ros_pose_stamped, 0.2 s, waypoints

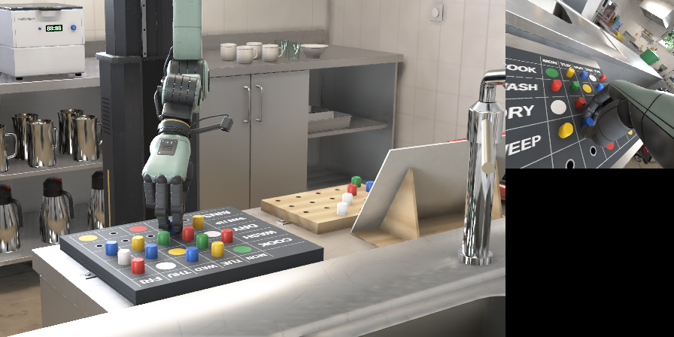R 502 -279 22, 1 -1 -100, 71 -71 1, 11, tips 19 40 148, 30 71 150, 7 70 149, -13 52 67. Camera 1855 -1032 511, -80 55 -24, 57 82 1
pose: {position: {x: 0.5019, y: -0.2786, z: 0.0220}, orientation: {x: 0.924, y: 0.381, z: 0.002, w: 0.004}}
gripper: {position: 0.0114}
thumb: {thumb_x: 0.0190, thumb_y: 0.0402, thumb_z: 0.1479}
index: {index_x: 0.0303, index_y: 0.0711, index_z: 0.1496}
middle: {middle_x: 0.0072, middle_y: 0.0701, middle_z: 0.1493}
ring: {ring_x: -0.0135, ring_y: 0.0520, ring_z: 0.0670}

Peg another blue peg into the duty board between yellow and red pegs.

pose: {position: {x: 0.5014, y: -0.2777, z: 0.0189}, orientation: {x: 0.924, y: 0.381, z: 0.002, w: 0.004}}
gripper: {position: 0.0006}
thumb: {thumb_x: 0.0200, thumb_y: 0.0462, thumb_z: 0.1459}
index: {index_x: 0.0303, index_y: 0.0681, index_z: 0.1486}
middle: {middle_x: 0.0072, middle_y: 0.0681, middle_z: 0.1483}
ring: {ring_x: -0.0135, ring_y: 0.0521, ring_z: 0.0669}
